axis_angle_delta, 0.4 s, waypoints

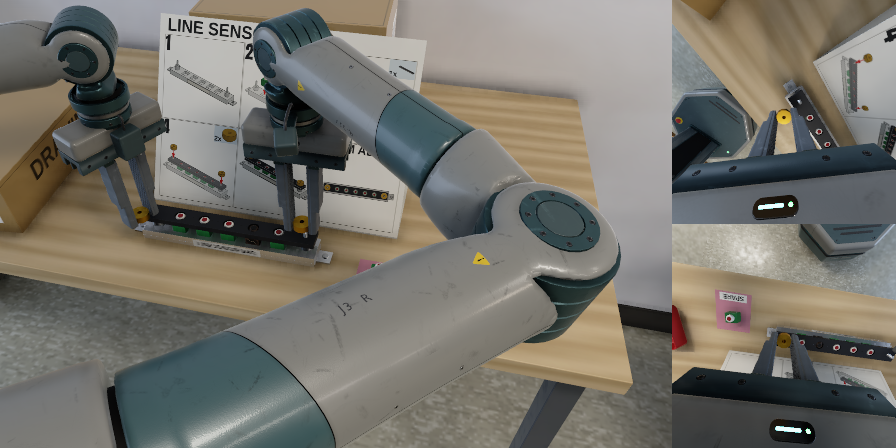R 564 -409 86, 0 0 -100, 21 98 0, 24. L 596 -166 72, 1 0 -100, 78 -62 1, 25. Camera 11 -455 604, 73 0 -69, 0 -100 1

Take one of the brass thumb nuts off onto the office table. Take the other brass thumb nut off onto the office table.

right position: -1.6 0.4 -0.3; rotation: 0.00 0.01 -1.00 30.4; gripper: 0.0
left position: -1.0 0.2 -0.7; rotation: 0.00 0.01 -1.00 48.0; gripper: 0.0
